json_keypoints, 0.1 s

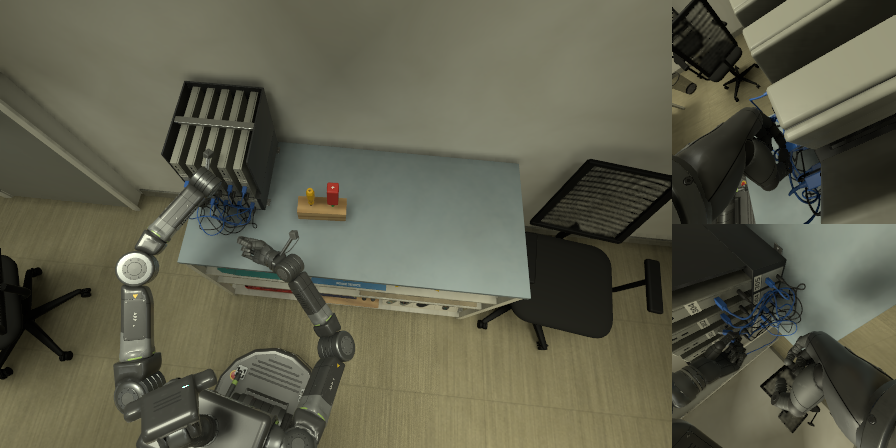R 553 192 208, -2 96 27, 33 26 -91, 12, tips 17 28 107, 17 66 108, 6 43 75, -10 40 66, -21 39 59. L 678 339 184, 26 -22 -94, 25 -93 29, 0, tips 16 -37 107, 19 -50 108, 7 -46 62, -10 -43 56, -22 -41 51. Base. Camera 295 -242 1354, 34 11 -93, 33 -95 1
{"right": {"points": [555.2, 76.2, 176.2, 547.5, 187.6, 223.0, 558.1, 195.9, 193.7], "thumb": [17.3, 27.5, 106.8], "index": [17.3, 66.4, 107.8], "middle": [6.4, 43.1, 75.0], "ring": [-10.0, 39.9, 65.8], "little": [-21.1, 38.8, 59.4]}, "left": {"points": [647.4, 366.0, 297.1, 680.5, 329.8, 187.1, 675.6, 348.3, 181.4], "thumb": [16.4, -37.4, 106.8], "index": [19.2, -50.3, 108.1], "middle": [6.7, -45.6, 62.0], "ring": [-10.2, -42.8, 55.7], "little": [-22.1, -41.4, 51.0]}, "base": [0.0, 0.0, 0.000]}

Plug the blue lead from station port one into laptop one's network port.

{"right": {"points": [560.2, 84.4, 178.9, 545.7, 195.9, 223.9, 560.6, 204.3, 196.3], "thumb": [17.4, 27.1, 106.7], "index": [17.3, 65.8, 107.1], "middle": [6.3, 42.7, 75.5], "ring": [-10.1, 39.9, 65.9], "little": [-20.7, 38.8, 59.4]}, "left": {"points": [626.9, 361.5, 305.1, 659.3, 325.9, 194.7, 654.5, 344.5, 189.1], "thumb": [19.4, -50.4, 98.9], "index": [21.7, -38.9, 100.0], "ring": [-10.3, -43.0, 55.3], "little": [-21.8, -41.4, 51.1]}, "base": [0.2, 0.0, 0.000]}
